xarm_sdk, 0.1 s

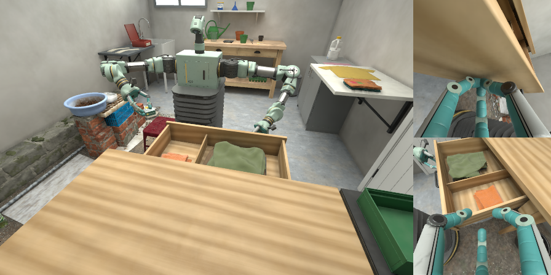R 538 -143 935, 26 72 -64, 71 -60 -38, 44, tips 0 -30 147, 26 15 147, -26 15 147. L 406 396 743, 74 -50 -45, 34 -29 89, 0, tips 0 2 144, 5 -7 146, -6 -6 146. Base. Camera 1291 358 1358, -80 -19 -57, -24 97 1
right.set_servo_cartesian([538.2, -143.2, 935.3, -149.3, -41.8, 28.2])
right.set_gripper_position(261)
right.move_thumb(0.0, -29.7, 146.6)
right.move_index(25.9, 14.9, 146.8)
right.move_middle(-25.9, 14.9, 146.9)
left.set_servo_cartesian([405.6, 395.8, 742.7, 116.5, -2.7, 54.7])
left.set_gripper_position(0)
left.move_thumb(0.0, 2.0, 144.0)
left.move_index(4.5, -6.6, 145.5)
left.move_middle(-5.8, -5.9, 146.0)
base.move(0.0, 0.0, 0.0)

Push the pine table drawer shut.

right.set_servo_cartesian([539.0, -143.1, 935.0, -149.3, -41.7, 28.1])
right.move_thumb(0.0, -29.8, 146.6)
right.move_index(26.2, 14.6, 147.0)
right.move_middle(-26.0, 14.8, 146.9)
left.set_servo_cartesian([432.5, 397.2, 741.3, 116.4, -1.6, 56.2])
left.set_gripper_position(210)
left.move_thumb(0.0, -20.2, 128.4)
left.move_index(-25.5, 14.4, 118.5)
left.move_middle(24.3, 13.9, 118.5)
base.move(0.1, 0.0, 0.0)
